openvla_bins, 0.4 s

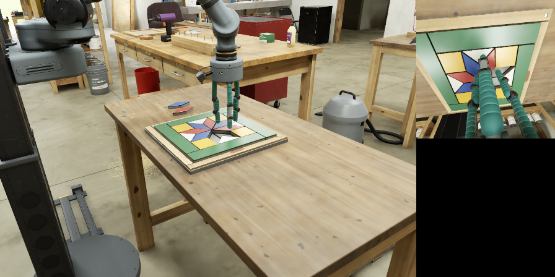R 64 -61 1052, 5 90 43, 93 12 -35, 53. Base. Camera 451, -4 -90 -43

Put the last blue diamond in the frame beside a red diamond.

100 101 164 128 114 122 119 128 128 128
